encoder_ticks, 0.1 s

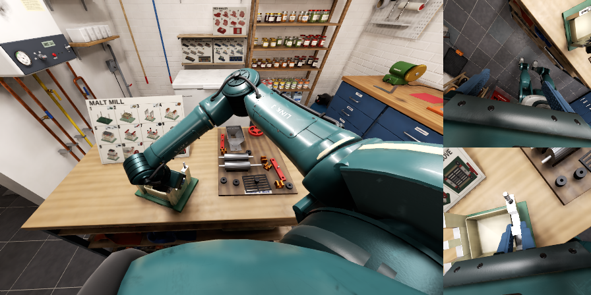R joints 95 10 -118 98 -107 85 144, 453 -76 93, 29 -37 -88, -79 -61 0, 16. L joints 127 70 -91 127 121 -108 62, 298 271 368, 0 0 -100, 0 -100 0, 110. Torso joints 481. Base. Head -32 43. Camera 100 -44 555, 62 -39 -68, -53 -85 0
3128,2159,708,3166,831,3016,3689,16,3488,2839,1014,3490,3430,815,2757,110,481,0,0,2048,1686,2536

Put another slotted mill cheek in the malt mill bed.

3127,2159,709,3165,831,3016,3689,26,3488,2839,1014,3490,3430,815,2758,110,481,0,0,2048,1687,2536
